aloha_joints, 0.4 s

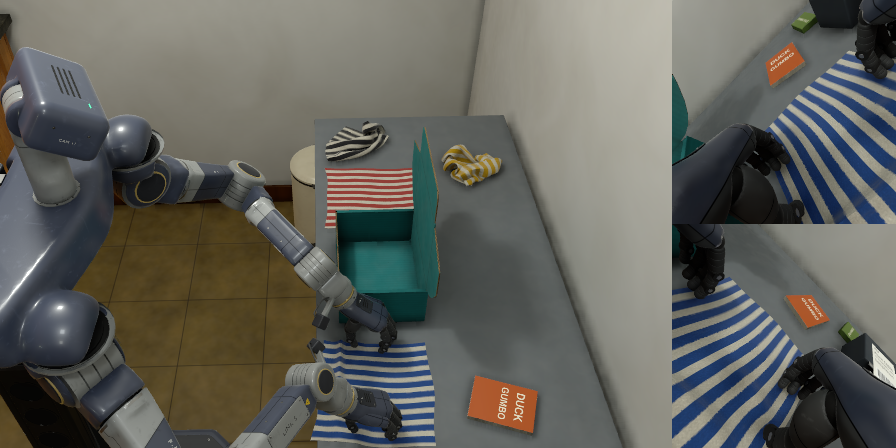R joints 39 61 -104 92 26 -57 62, 517 -90 830, 0 0 -100, 98 20 0, 44, tips 15 17 124, 21 76 125, 4 77 125, -13 77 122, -27 79 109. L joints 42 52 -96 91 24 -59 50, 525 102 830, 0 0 -100, -98 18 0, 44, tips 15 -17 124, 21 -76 125, 4 -76 125, -13 -77 122, -28 -79 110. Torso joints 609. Base. Camera 443 -788 2044, 1 72 -69, 100 -2 0
[0.740, 0.913, -1.679, 1.592, 0.425, -1.038, 0.880, 0.46, 0.015, -0.017, 0.124, 0.021, -0.076, 0.125, 0.004, -0.076, 0.125, -0.013, -0.077, 0.122, -0.028, -0.079, 0.110, 0.683, 1.062, -1.824, 1.613, 0.462, -0.992, 1.081, 0.46, 0.015, 0.017, 0.124, 0.021, 0.076, 0.125, 0.004, 0.077, 0.125, -0.013, 0.077, 0.122, -0.027, 0.079, 0.109, 0.609, 0.000, 0.000, 0.000]

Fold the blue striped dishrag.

[0.743, 0.885, -1.694, 1.562, 0.392, -1.006, 0.886, 0.45, 0.015, -0.018, 0.124, 0.021, -0.077, 0.125, 0.004, -0.076, 0.125, -0.013, -0.077, 0.122, -0.028, -0.079, 0.110, 0.682, 1.030, -1.835, 1.585, 0.431, -0.970, 1.095, 0.46, 0.015, 0.017, 0.124, 0.021, 0.076, 0.125, 0.004, 0.077, 0.125, -0.013, 0.077, 0.122, -0.027, 0.079, 0.109, 0.609, 0.000, 0.000, 0.000]
